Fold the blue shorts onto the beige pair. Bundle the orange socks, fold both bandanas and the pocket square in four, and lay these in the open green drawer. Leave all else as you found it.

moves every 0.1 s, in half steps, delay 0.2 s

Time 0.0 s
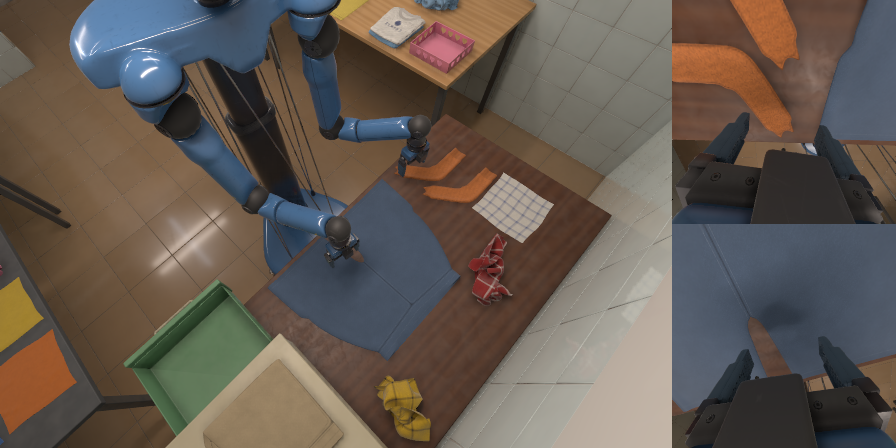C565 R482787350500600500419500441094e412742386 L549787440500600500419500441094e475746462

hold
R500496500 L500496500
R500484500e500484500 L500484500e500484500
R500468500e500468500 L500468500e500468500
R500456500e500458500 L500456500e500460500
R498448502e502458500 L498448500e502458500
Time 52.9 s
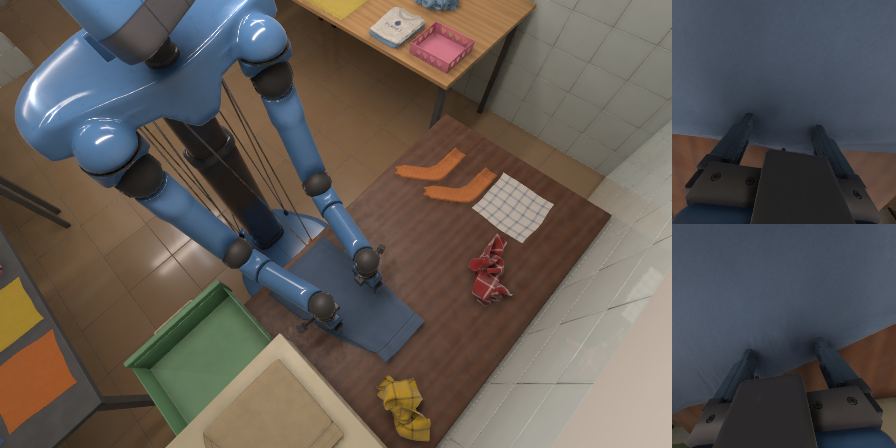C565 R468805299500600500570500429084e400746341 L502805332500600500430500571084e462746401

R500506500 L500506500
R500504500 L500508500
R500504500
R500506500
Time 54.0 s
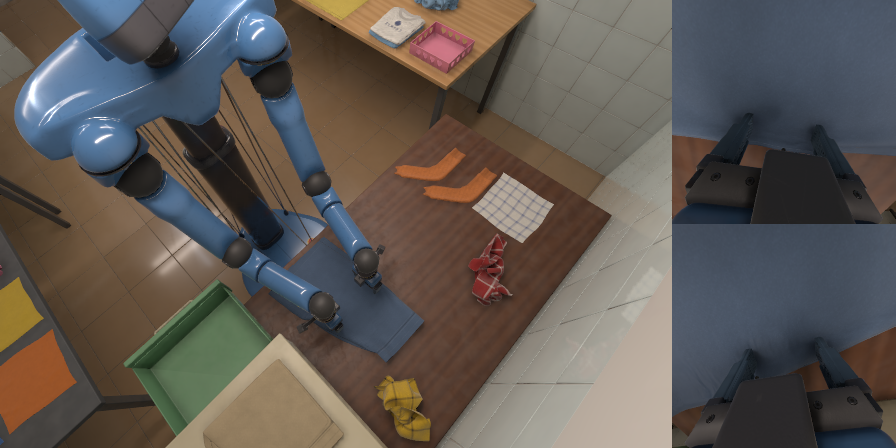C565 R468806299500600500570500429084e400746341 L502806332500600500430500571084e462746401

hold
R500506500500500500490
hold
L500506502502500500493
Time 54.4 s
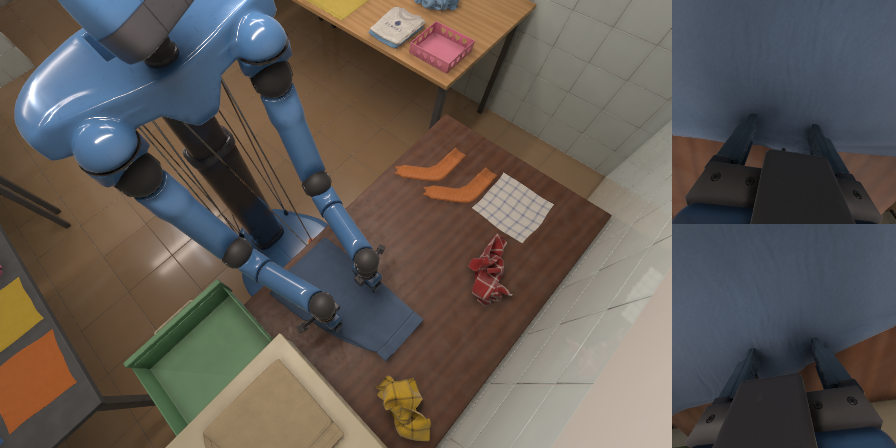C565 R468806299500600500570500429075e400746341 L502806332500600500430500571074e462746401

R500508500 L500508502
hold
L500508502500500502504
R500506500
hold
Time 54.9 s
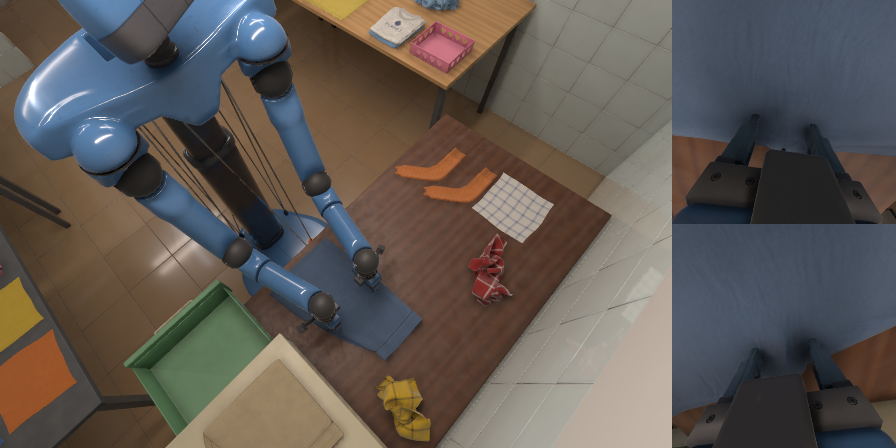C565 R468806299500600500570500429067e400746341 L502806332500600500430500571068e462746401

R500508500500500500493 L500508500502500500492
hold
hold
hold
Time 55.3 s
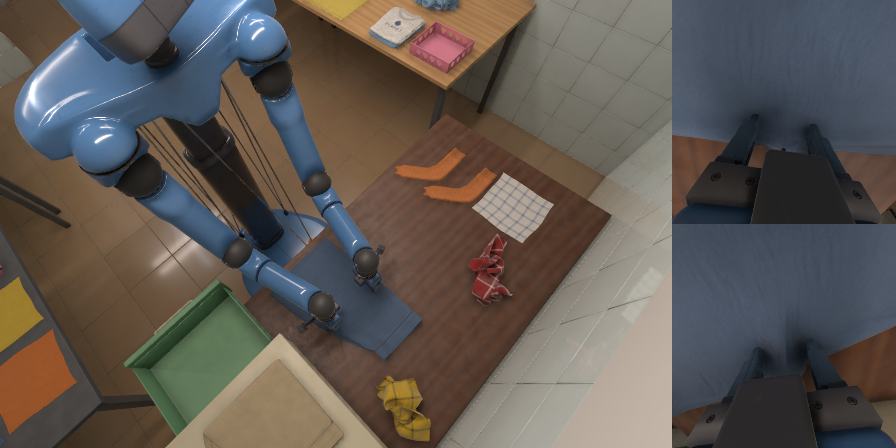C565 R468806299500600500570500429060e400746341 L502806332500600500430500571066e462746401

R500506500500500500491 L500506502500500502491
hold
R500508500 L500508502
hold
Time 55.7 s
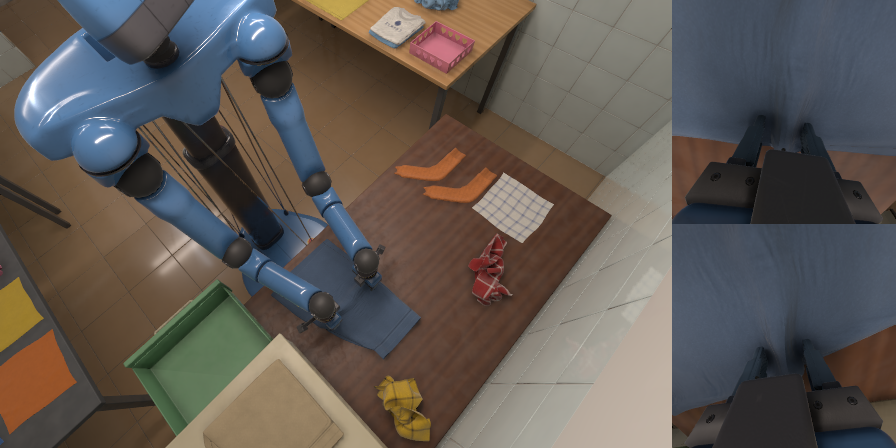C565 R468806299500600500570500429052e400746341 L502806332500600500430500571052e462746401

R500508500500500500492 L500508502500500500493
hold
R500506498
hold
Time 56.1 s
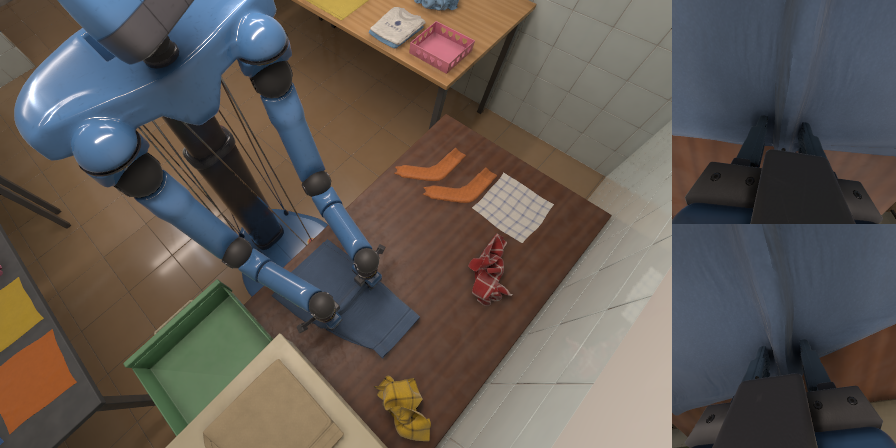C565 R468806299500600500570500429044e400746341 L502806332500600499430500571045e462746401

R500508500500500500492 L500508500502500500490
L500508500502500500490
hold
hold
R500506500500500500492 L500508502500500502493
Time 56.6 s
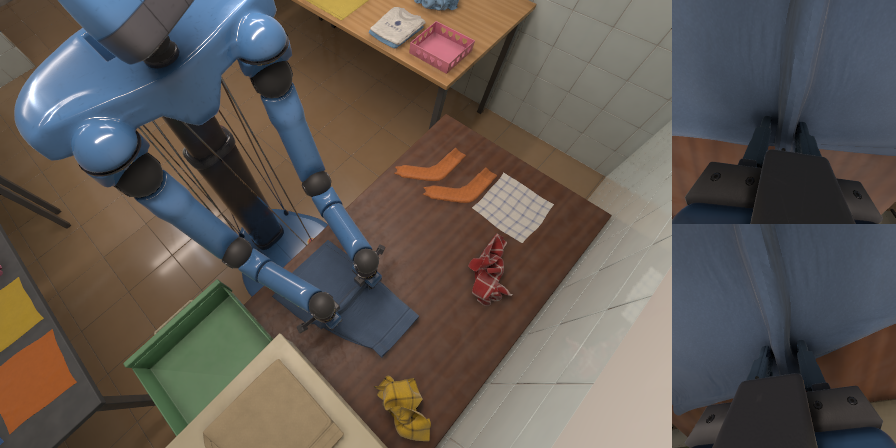C565 R468806299500600500570500429037e400746341 L502806332500600500430500571036e462746401

hold
R500508500500500500492 L500506502500500500490
L500508502502500500490
R498508500500500500490 L500508500502500500493
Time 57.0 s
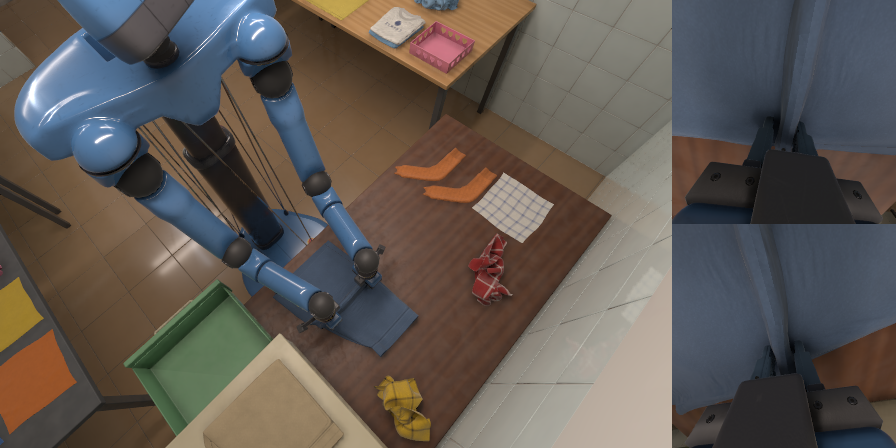C565 R468806299501600500570499429023e400746341 L502806332500600500430500571021e462746401

R498508498500500502490
R498510498500500502492 L500508502500500502492
hold
R498508500500500500494 L500508500502500500493
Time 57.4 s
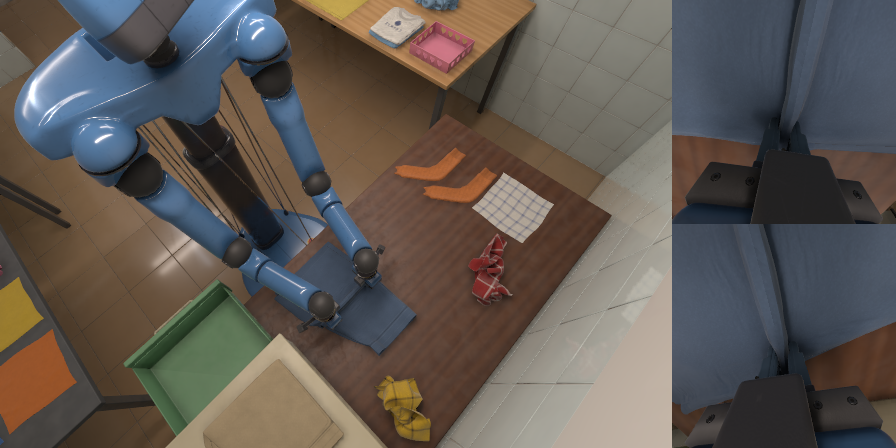C565 R468806299500600500570499429011e400746341 L502806332500600500430500572013e462746401

R498508500500500500494 L500510500502500500493
R498508500500500502495 L500508502500500500494
R498508500500500502495 L500508502
R498508500500500502495
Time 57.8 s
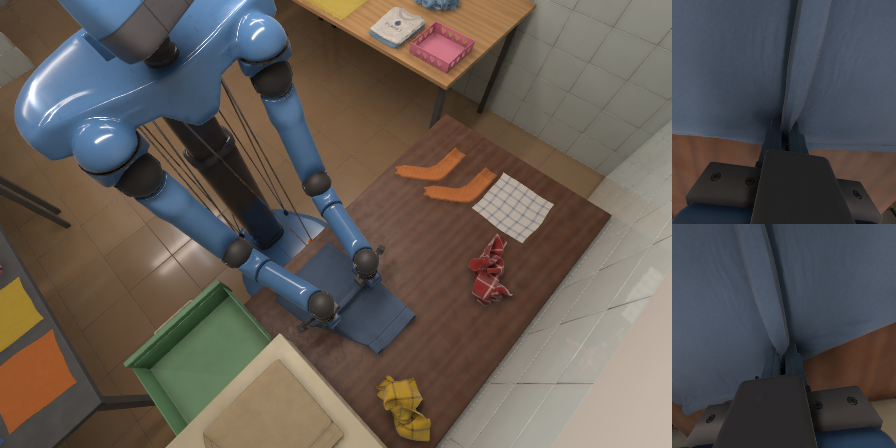C565 R468806299501600499570499429010e400746341 L502806332500600500430500572012e462746401

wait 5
R498504498 L500506500
R498496498e498490500 L500496500e502488498
R498482500e498474500 L500484502e502474500
R498468500e498462500 L500468500500500502494e502460500
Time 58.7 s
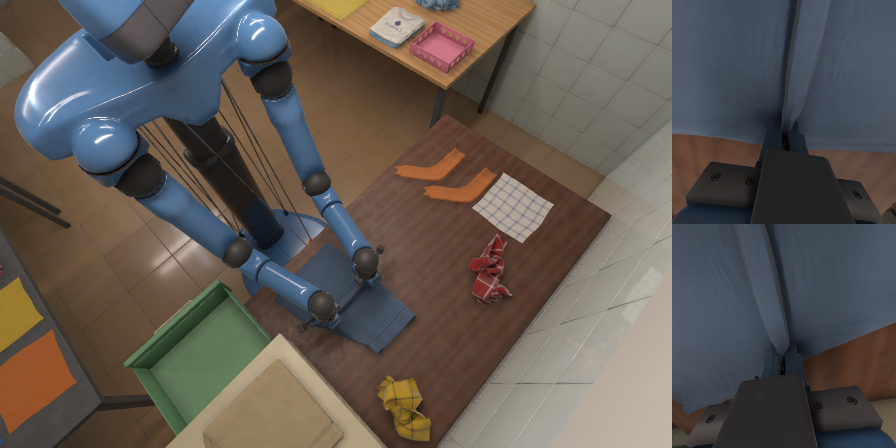C565 R468805299500600500571500429010e400745341 L501805332500600500430500572011e462746401

R500454500e500458500 L500454500500500500494e502456498
R500444500e500458500 L500444502500500500494e500458500
R500448500e500460500 L498450502e500460500
R500460500e498460500 L500462500e500460500
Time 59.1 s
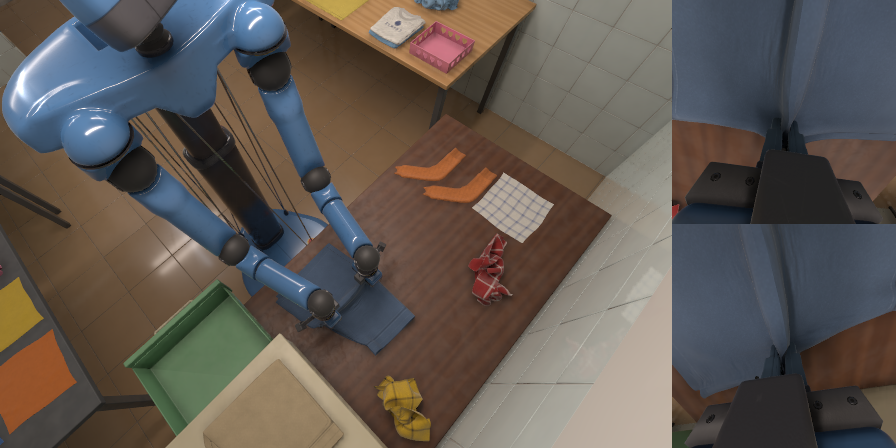C565 R468796299500600500570500429009e400737341 L502796332500600500430500572010e462737401

R500464500e498460500 L500464500e500460498
R500460500e498460500 L500460500e500460500
R500458500e498460500 L500458500e500460500
R498458500e498460500 L500458502e500460500
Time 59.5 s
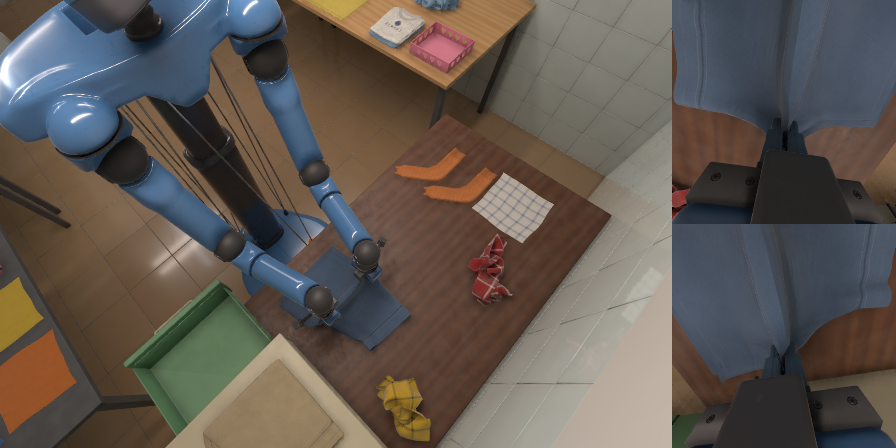C565 R468787299500600500570500429009e400728341 L502787332499600500430500572010e462728401

R498458500e498460500 L500460502e500460500
R500460500e500460500 L500462500e500460500
R500462500e500460500 L500462500e500460498
R500462500e500460500 L500460500e500460500
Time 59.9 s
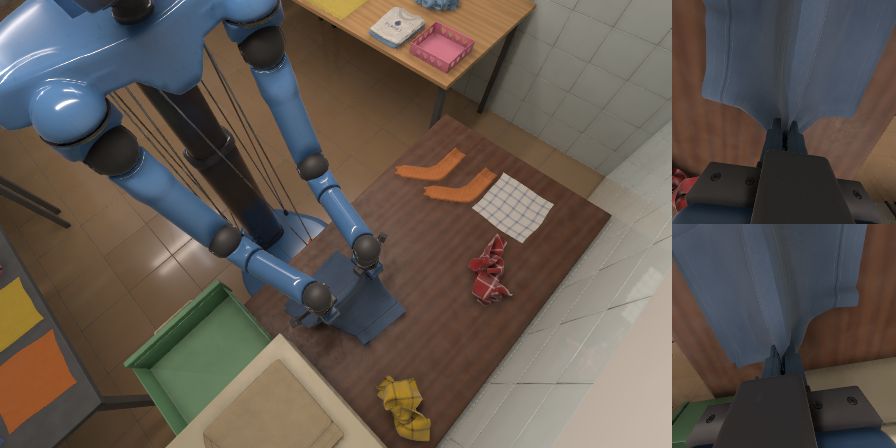C565 R468778299500600500570500429009e400719341 L502778332499600500430500572010e462719401

R500460500e498460500 L500460500e500460500
R500462500e498460500 L498462502e500460500
R500468500e498460500 L498470502e500460500
R498480500e498472500 L500482500e500470500
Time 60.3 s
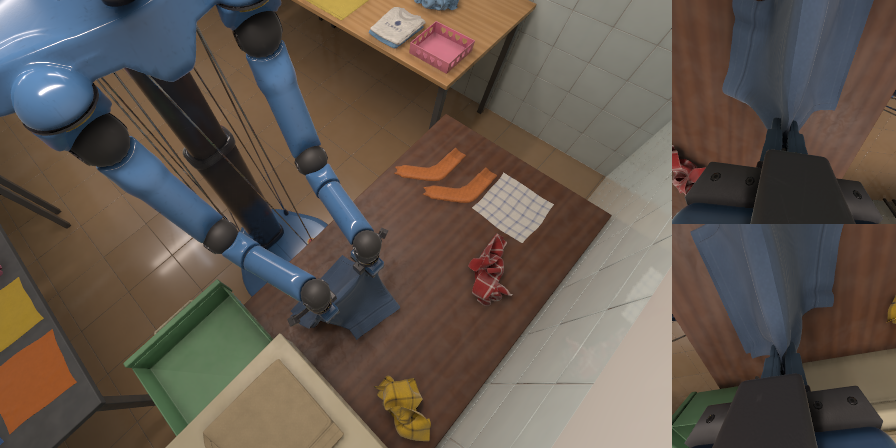C565 R468770299500600500570500429009e400710341 L502770332499600500430500572010e462711401

L500494500
hold
hold
hold
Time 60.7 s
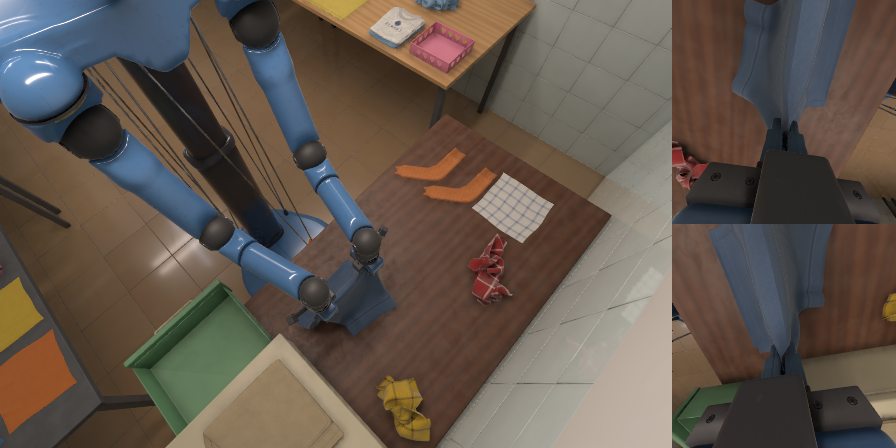C565 R468767299500600500570500429009e400707341 L502768332499600500430500572010e462707401

hold
hold
R500498502
R500498500500502498500
R502490500500502496500 L502488500500500498500
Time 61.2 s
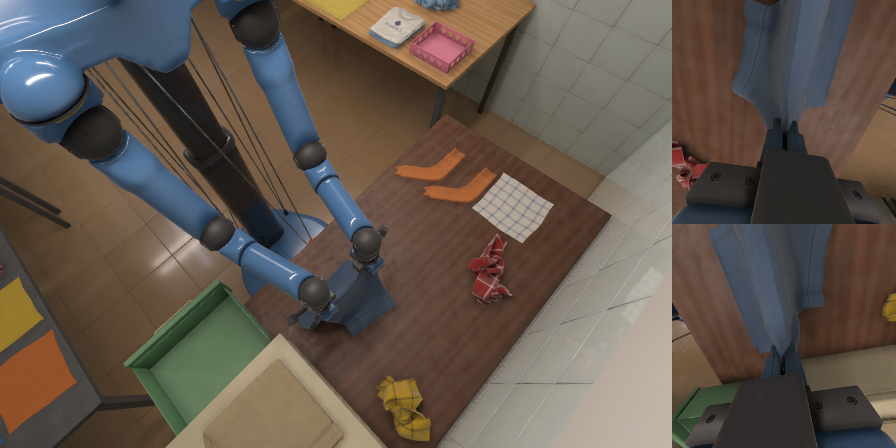C565 R468767299500600500570500429009e400707341 L502768332499600500430500572010e462707401

R502478498498500494500 L502476498496500494500
R504460496494500494500 L504460496493500492500
R506448494491500493500 L506448494493498490500
R510440493491500493500 L509440491493498490500
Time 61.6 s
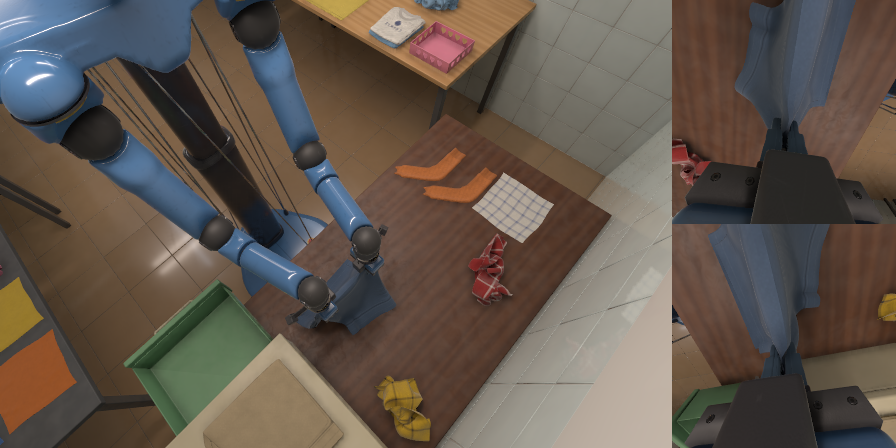C565 R469764298503600498570497429009e399708342 L502765331502600498430503572010e461708403

R509440491493502492500 L511438491491500493500
R511440487493502490500 L511438489491500493500
R513440487491500491500 L513440487491500491500
R515440485487500489500 L515440485489500489500
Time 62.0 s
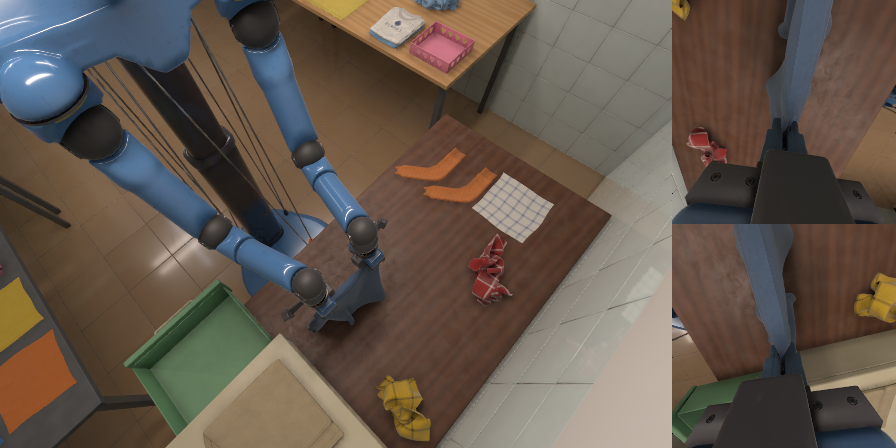C565 R471752297509599492569488429009e399708342 L504752329508599492430512571010e461708403

R517442483485500487500 L517440483487500487500
R517442481485500485500 L519442481487500485500
R519442481487500487500 L519442481487500487500
R521442479487500487500 L519442481487500487500
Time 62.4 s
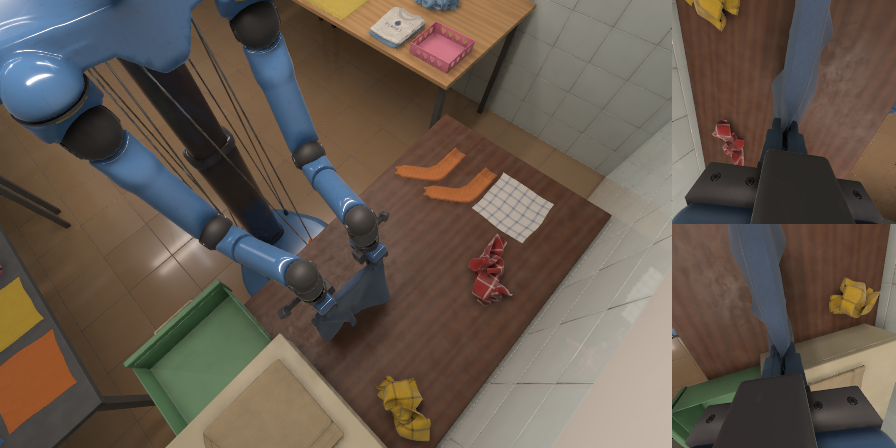C565 R474739293517597483568476431009e399708342 L508739326517597483432524569010e461707402

R522442476487500489500 L521444479489500489500
R522442476489500489500 L522444476489500489500
R523444478489500489500 L524444476489500489500
R521444479489500489500 L523444478489500491500
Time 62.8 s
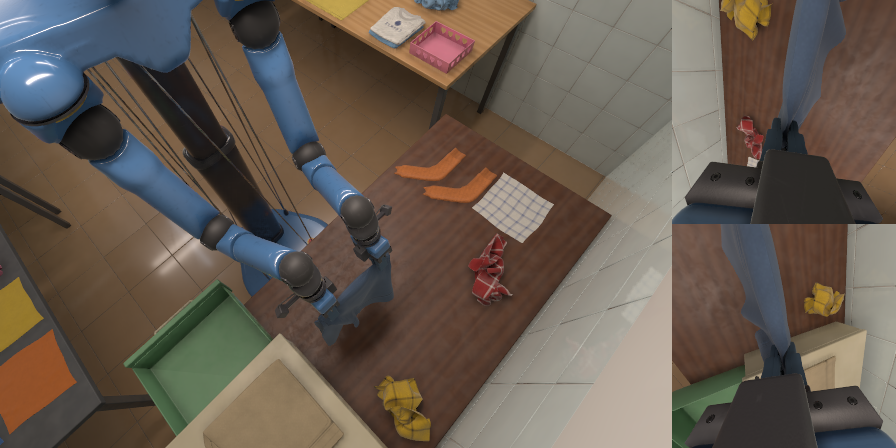C565 R479726288526593474565463434009e402706340 L512726321526593475434536566010e463706399

R521442479489500489500 L521442479489500491500
R520444477491502491500 L521444479491500489500
R520444477491502491500 L521444479491500489500
R517452481491500493500 L519452483491500493500
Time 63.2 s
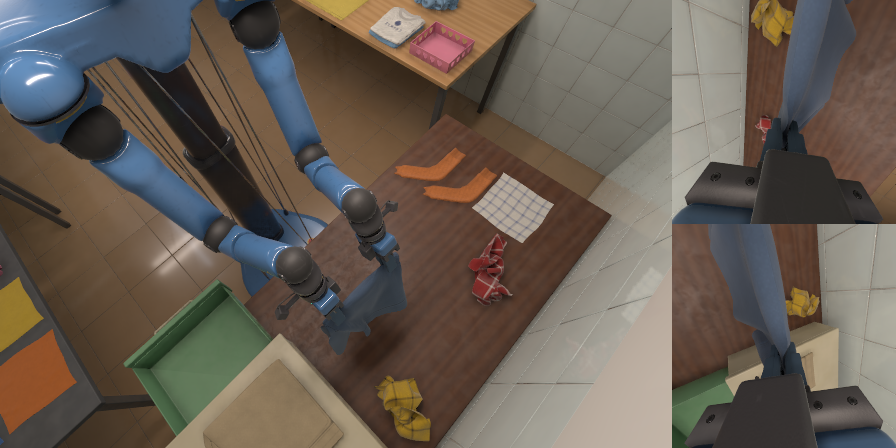C565 R484714283533588467562453437009e406703338 L517714316533589467437546563010e465703395

R513464487494500494500 L515464487494500494500
R508478493496500496500 L508480493
L502490498
hold
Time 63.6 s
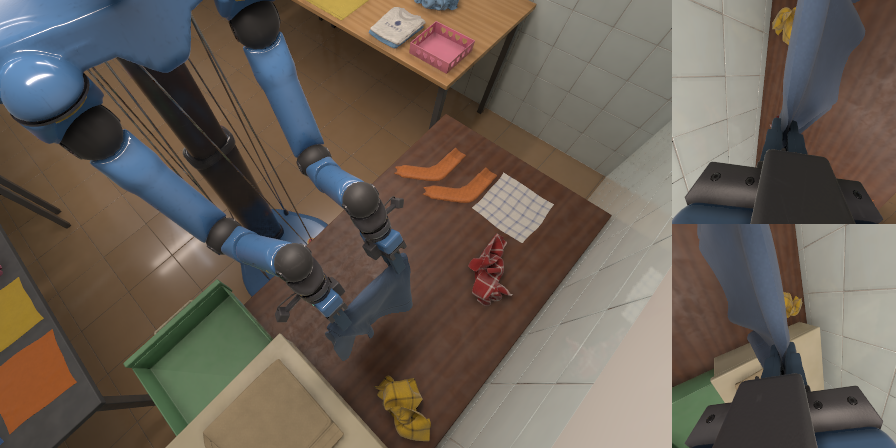C565 R487705279537585463559448439009e409700336 L521705312538585463440553560010e467700392

hold
hold
hold
hold
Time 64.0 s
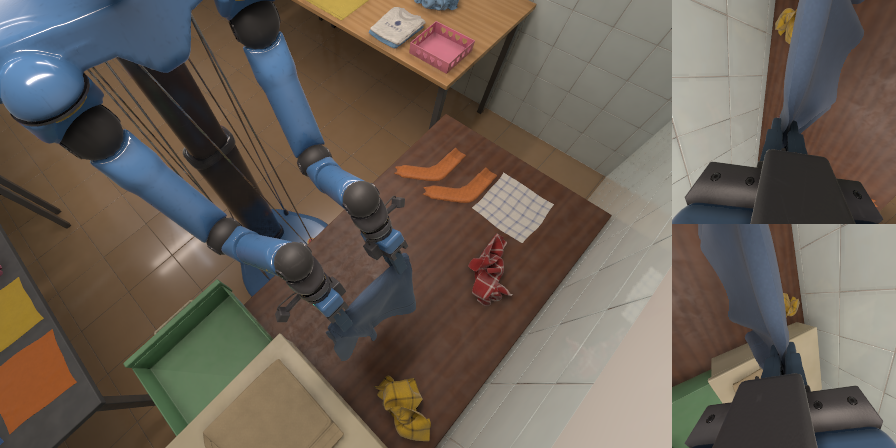C565 R487705279537585462559447439009e409700336 L521705312538585463440553560010e467700391

R500496502 L498500502
hold
hold
R498498500
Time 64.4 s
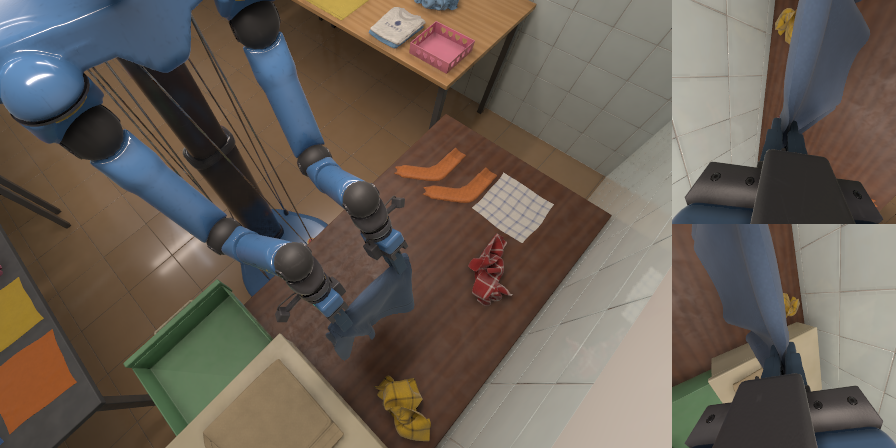C565 R488705279537585462559447439009e409700336 L521705312538585463440553560010e467700392

hold
hold
hold
L500498502
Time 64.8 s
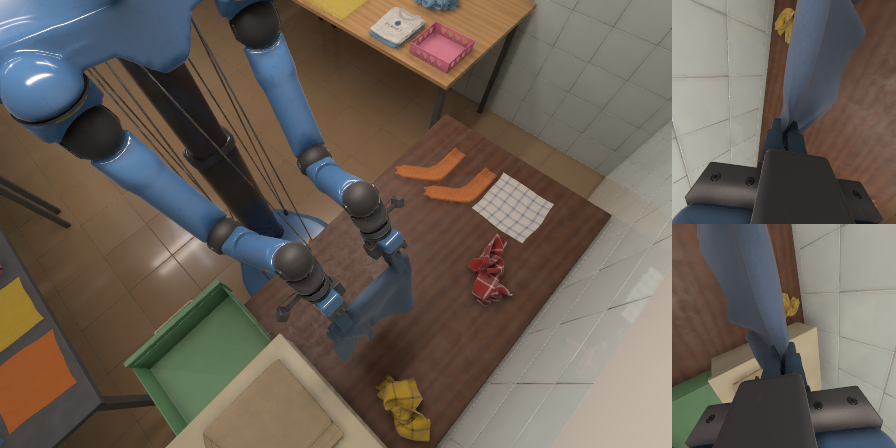C565 R487705279537585462559447439009e409700336 L521705312538585463440553560010e467700392

B500499500
B500493500
B500485500
B500477500
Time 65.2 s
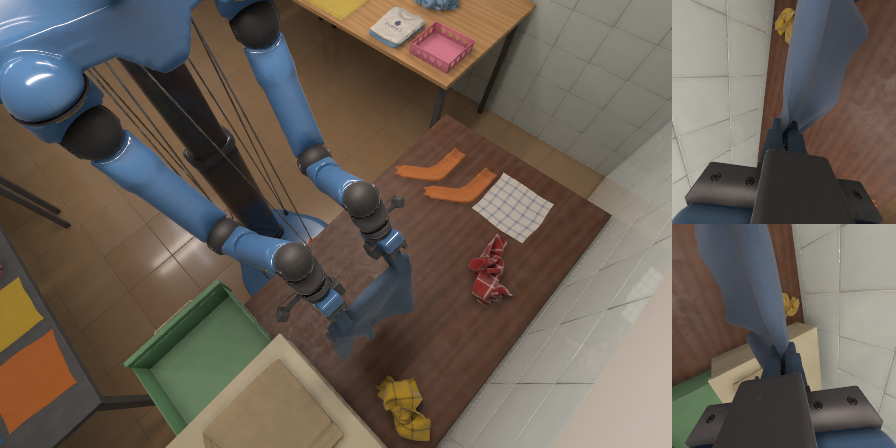C565 R487705279537585462559447439009e409700335 L521705312537585463440553560010e466700391

B499469500
B499462500
B499456500
B500451500
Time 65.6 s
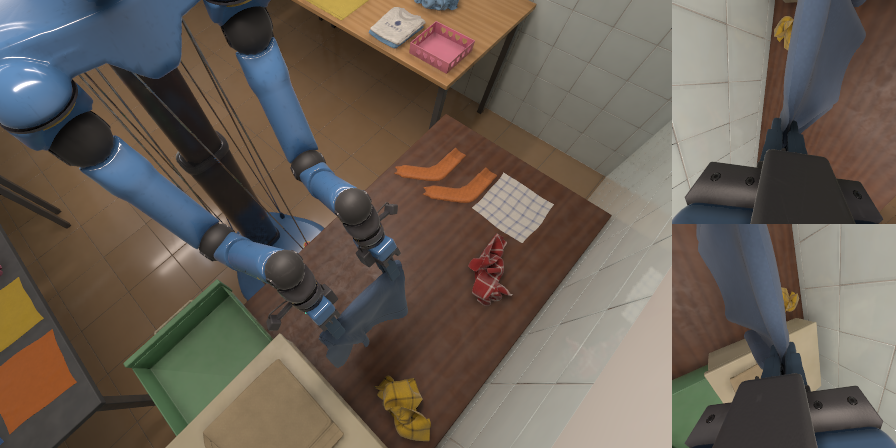C565 R480705272537585462559447439009e399700326 L513705305537585463440553560010e457700382

B499447501
B499444501
B499442500
B500440500
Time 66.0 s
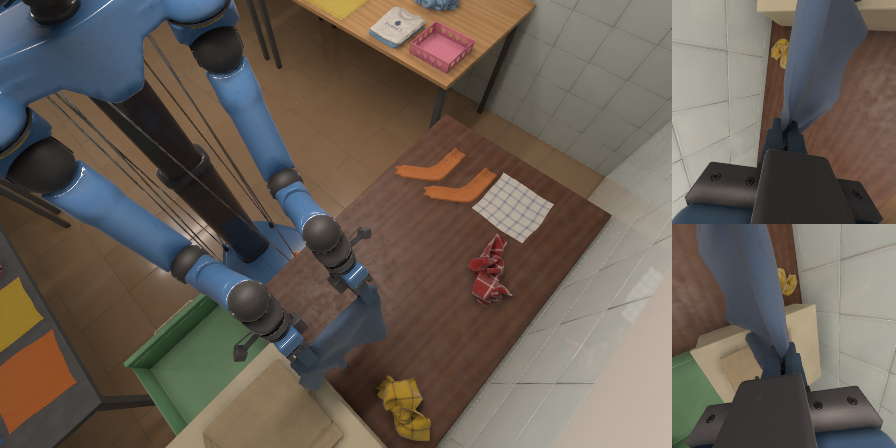C565 R463705256537585462559447439009e383700310 L497705289538585463440553560010e440700367

B499440500
B499440500
B499441500
B499444501
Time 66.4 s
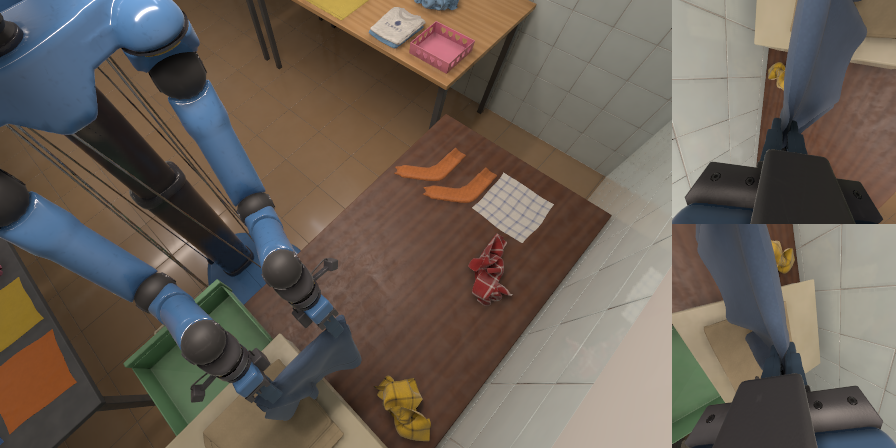C565 R444705238537585462559447439009e363700292 L477705271538585463440553560010e421700348

B499449501
B500453500
B500458500
B499464500
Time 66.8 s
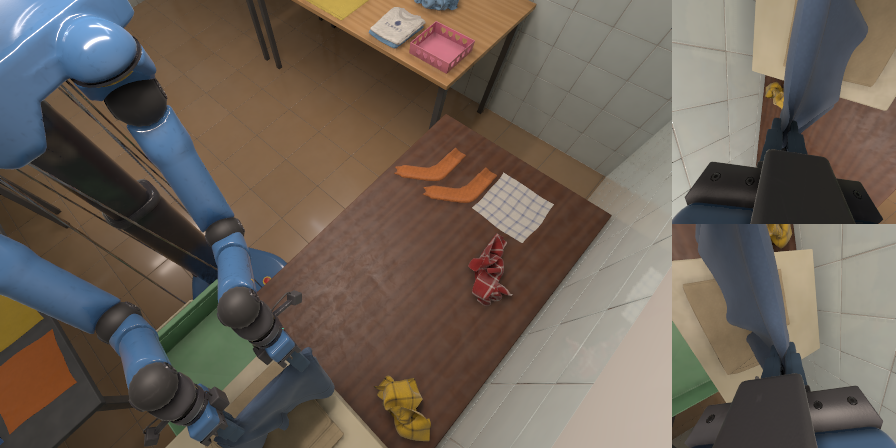C565 R426705221537585463559447439009e346700276 L459705254538585463440553560010e404700332

B499471500
B500478500
B500486500
B500494500
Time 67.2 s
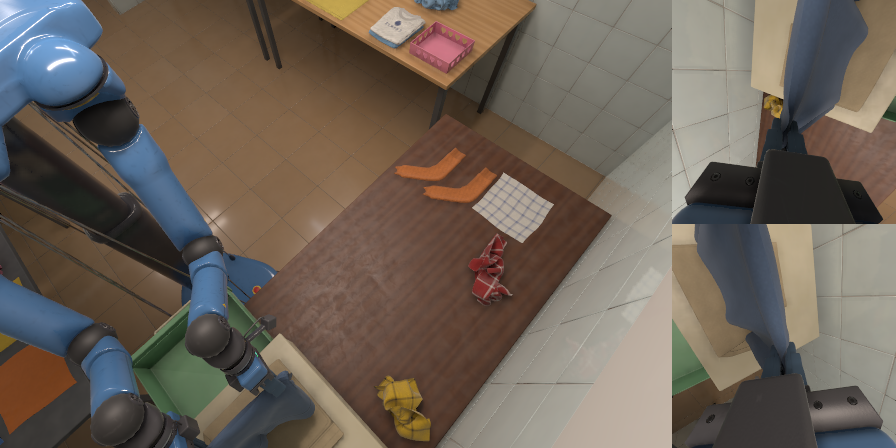C565 R415705211537585463559447439009e337700267 L449705244538585463440553560010e394700323

hold
hold
hold
hold
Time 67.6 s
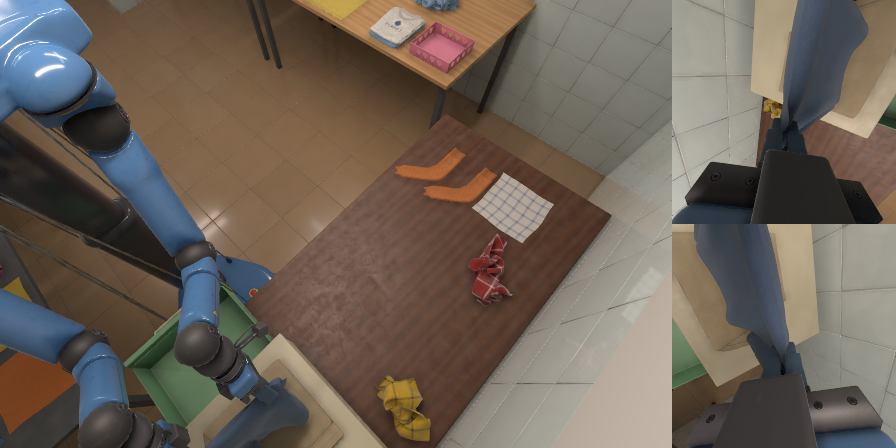C565 R414705209537585463559447439009e336700266 L447705243538585463440553560010e393700322

hold
B500500500
hold
hold
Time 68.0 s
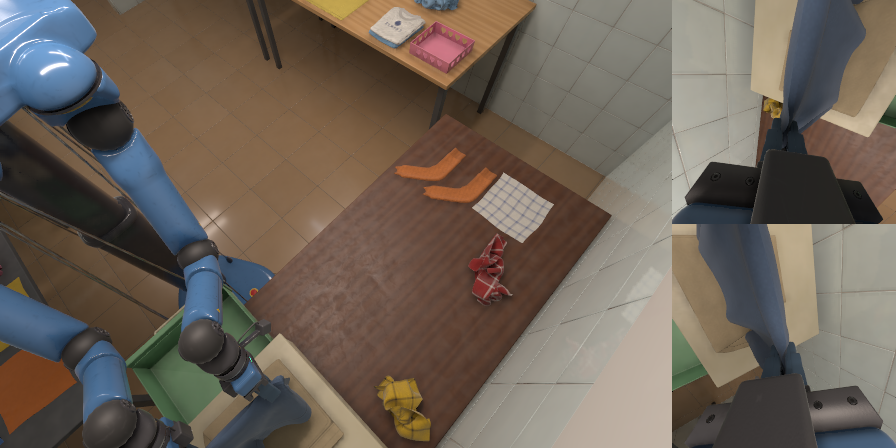C565 R414705210537585462559447439009e336700266 L447705243538585463440553560010e393700322

R502498504
hold
hold
hold
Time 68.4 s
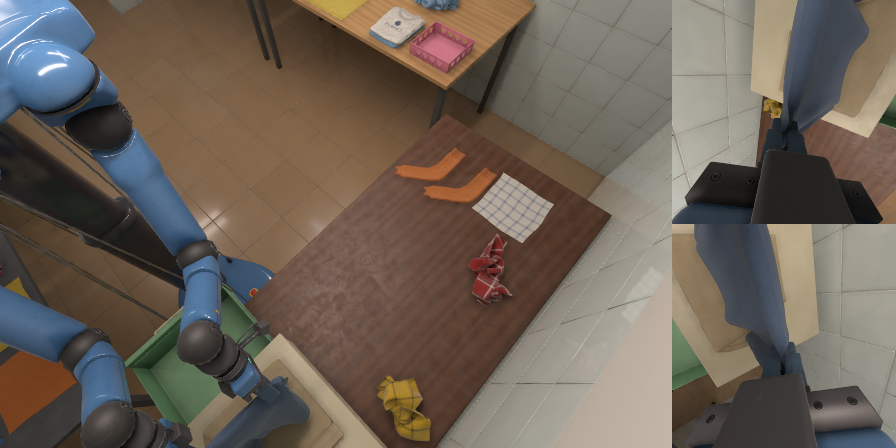C565 R414705210537585462559447439009e336700266 L448705243538585463440553560010e393700322

R505498492 L505498492
R515496481498500498500 L515496481498500498500
R526494470496500496500 L526496470496500496500
R534494464496500494500 L536494463496500496500
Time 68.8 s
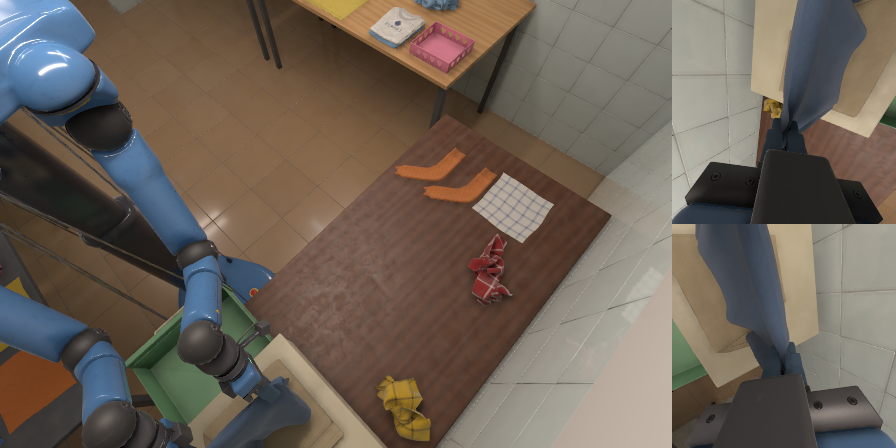C565 R415705209537585462559447439009e337699265 L448705242538585463440553560010e394699321

R537494459496500494500 L537494459496500496500
R535494457494500494500 L537494459496500494500
R533496460494500494500 L535494459496500494500
R533494460494500494500 L533494460494502494500
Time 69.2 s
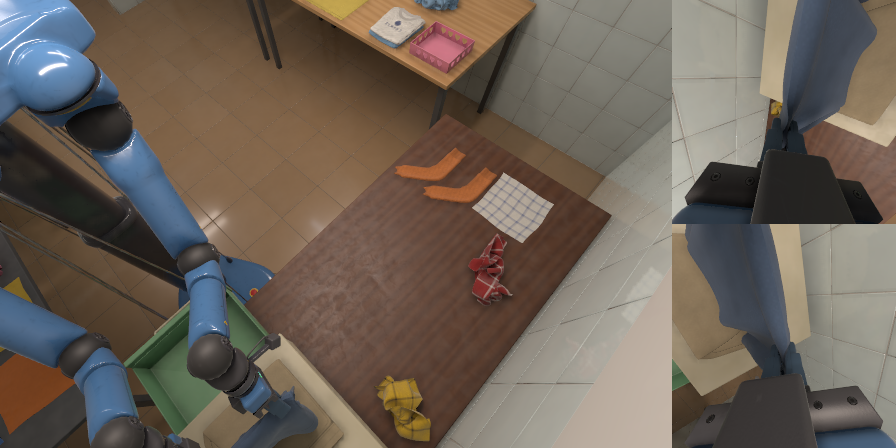C565 R423704200540583460558444441009e341694261 L456704233540583460441556558010e398694316

R535494459496500494500 L535494461494502494500
R535496461496500494500 L537496461496500494500
R537496461494500494500 L537496461496500494500
R537496459494500494500 L537496461494500494500
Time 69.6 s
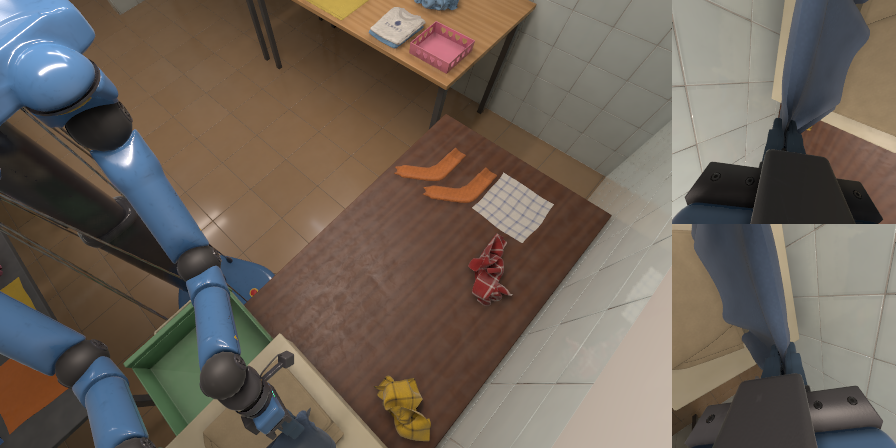C565 R430704191543580457556440443009e345688257 L464703224543580457444560557007e402688311

R535496459493500492500 L537496461493500492500
R535498461494500494500 L535498461494500494500
R535500461496500494500 L535500461494500494500
R537502461496500494500 L538502463496500494500
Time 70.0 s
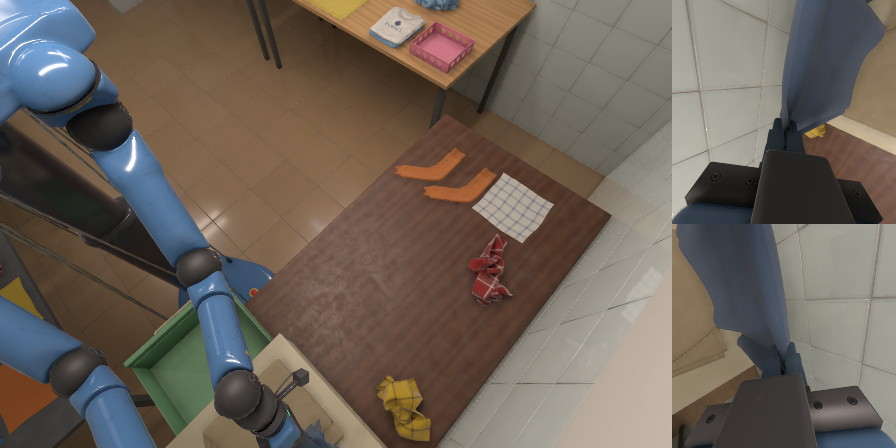C565 R439704182546576454553435446009e350681252 L472703215546576454447565554007e406680307

R538506463496500494500 L538506463496500494500
R538508463494500494500 L538508463496500494500
R536512465494500494500 L538514465494500494500
R528516472491500493500 L530518472491500493500
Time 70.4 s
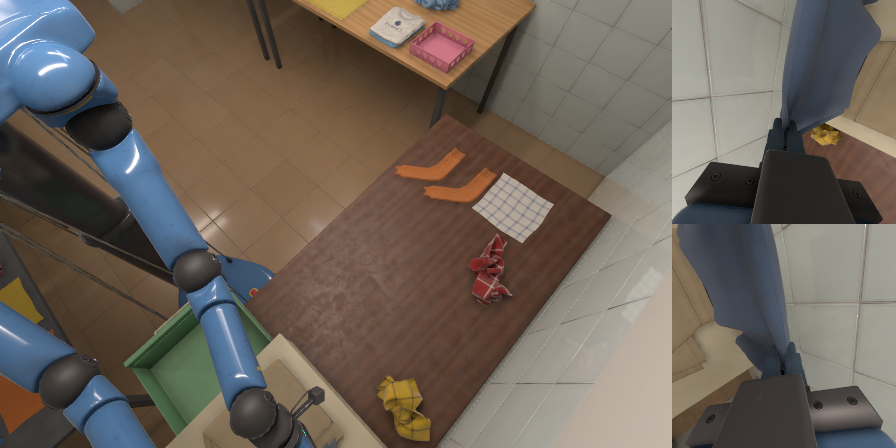C565 R447705173548573452551432448009e355670247 L481705207548573452449568552007e410669301

R506522494 L506524496
R481528519 L481528519
R466528534 L466528532
R462524537 L462524537
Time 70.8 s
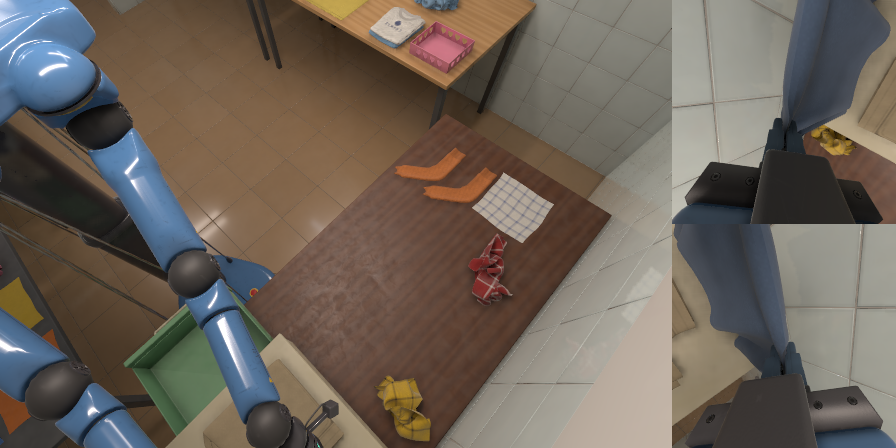C565 R451710170550570449549428450009e355669247 L485710203550570449451572550007e411669301

R464524537 L464524537
R468528534 L468528534
R470532530 L470532530
R472534528 L472534528500500498500
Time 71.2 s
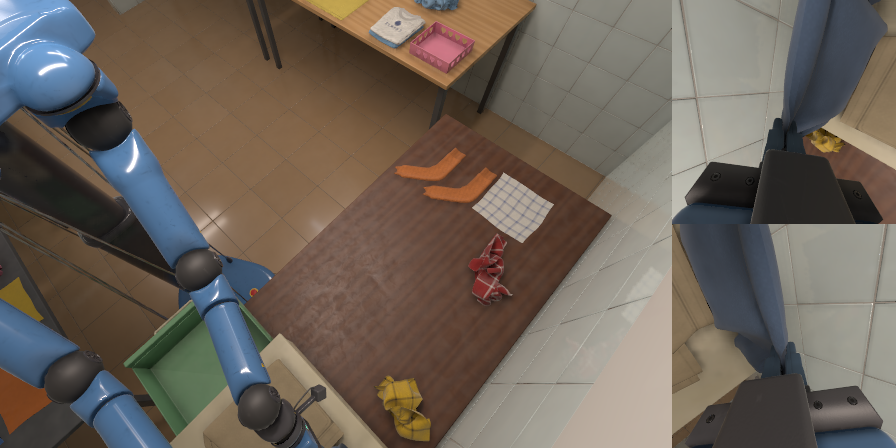C565 R444716177551569449549428451009e348684254 L477716210551569449451572549007e405684309

R472534528498500498500 L472534528
R470534528 L472536530
R470534530 L472534530
R472534530 L472534530498500498500
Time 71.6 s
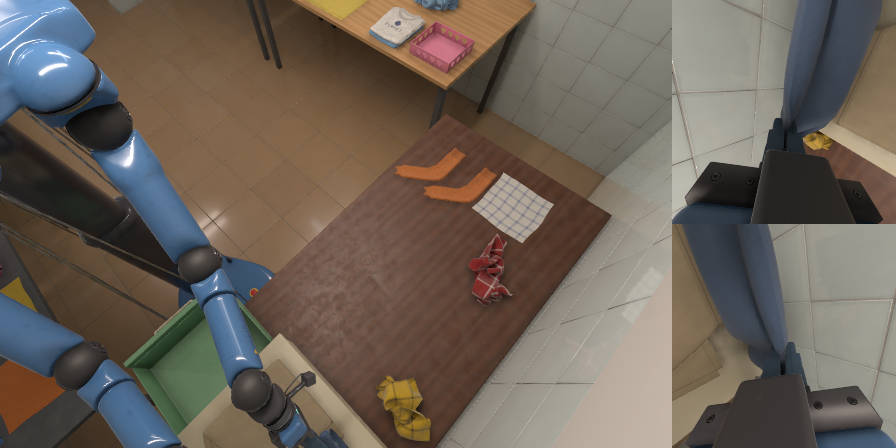C565 R438724184551569448548428451009e341694259 L471724217551569449452572549007e399693316

R472536528 L472536530
R472536528500500498500 L472536528
R472534528 L472534528
R470534530 L470534530
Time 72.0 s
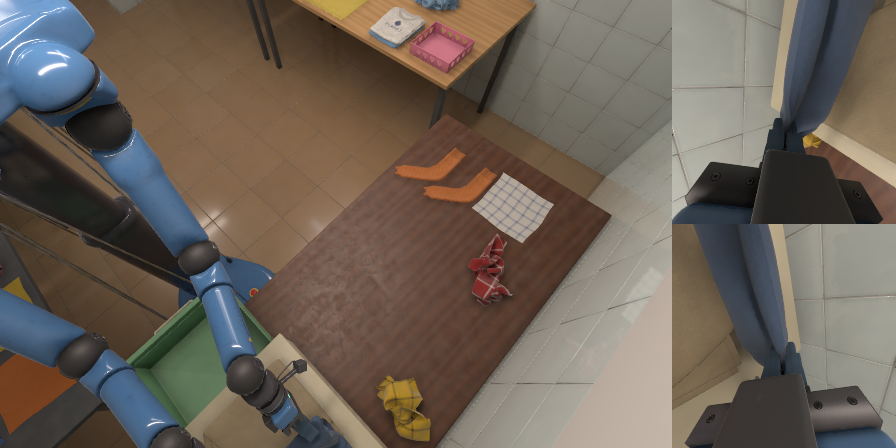C565 R431732190551569448548427451009e334701265 L465732223551568448452573549007e394700323

R470534530498500498500 L470534530
R470534530 L472534530498500498500
R470534530 L472534530
R472536528 L472536530
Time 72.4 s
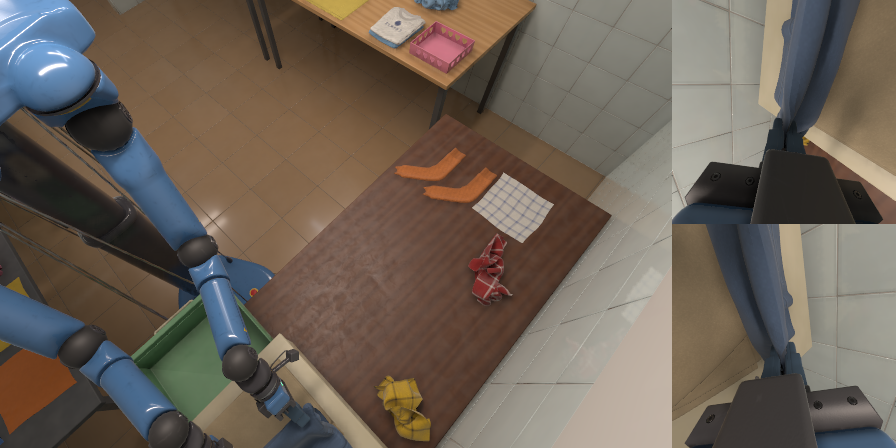C565 R425739196552568448547426452009e326707271 L459739229552568448452573549007e389706331

R472534528 L470534530
R470534530 L470532530
R468530532498500498500 L470532530500500498500
R468528532 L468528532
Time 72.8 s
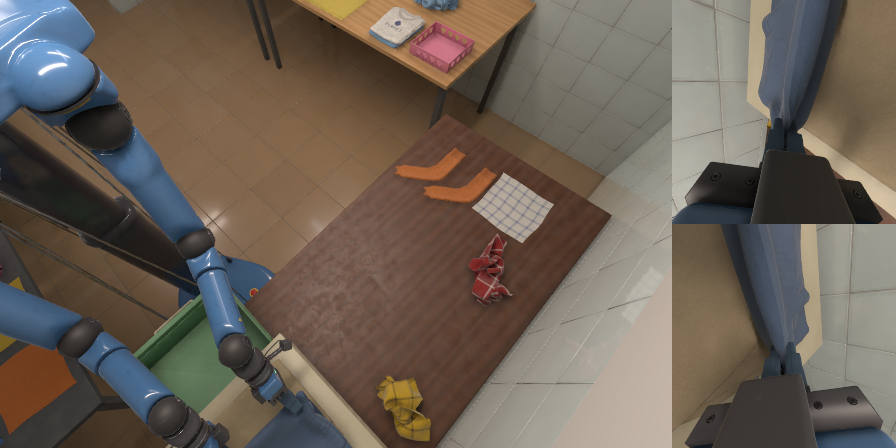C565 R419747203552568448547426452009e319711276 L452747236552567447453574548007e383711338

R468526534 L466526534
R466524534 L466524534
R464520535 L466522536
R466518534 L466520536
